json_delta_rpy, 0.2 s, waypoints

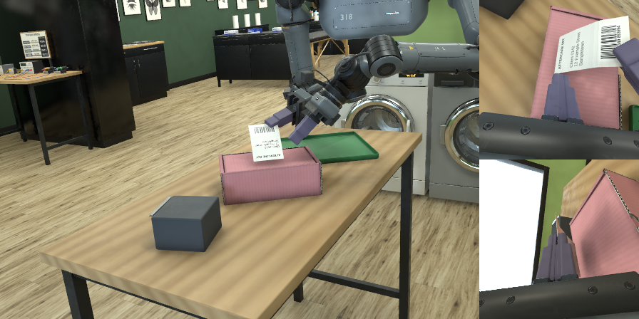R 445 -238 170, 73 -64 -23, -44 -17 -88, 0. L 498 -164 146, 26 -66 -71, -93 -37 0, 0. Base. Camera 1614 71 460, -90 -31 -30, -30 95 -9

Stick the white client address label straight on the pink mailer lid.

{"right": {"position": {"x": -0.1, "y": 1.0, "z": 0.0}, "rotation": {"roll": 0.0, "pitch": -0.1, "yaw": 0.1}}, "left": {"position": {"x": -0.5, "y": 0.4, "z": -0.2}}, "base": {"forward": 0.0, "left": -0.1, "turn_left": 0.0}}
